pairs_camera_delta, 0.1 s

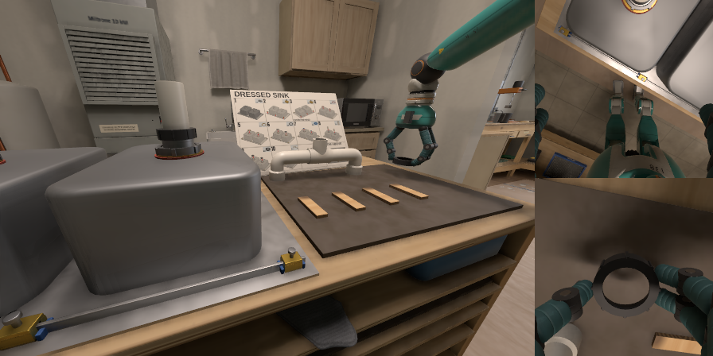R 411 -61 545, -1 94 34, 50 30 -81, 50, tips 0 -34 145, 12 33 147, -12 33 146. L -309 -182 48, 0 94 34, 70 -25 67, 126, tips 0 75 145, 12 -74 147, -12 -74 147. Base. Head -46 20. Camera 195, 0 -94 -34

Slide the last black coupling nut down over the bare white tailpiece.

R: position x=-48 y=-19 z=-25 rotation rx=+0.0 ry=-9.9 rz=-3.6 grip=-15 thumb thumb_x=+0 thumb_y=+9 thumb_z=-2 index index_x=+0 index_y=-8 index_z=-1 middle middle_x=+0 middle_y=-6 middle_z=-1 | L: position x=+0 y=+0 z=+0 | base forward=+0 left=+0 turn_left=+0.0
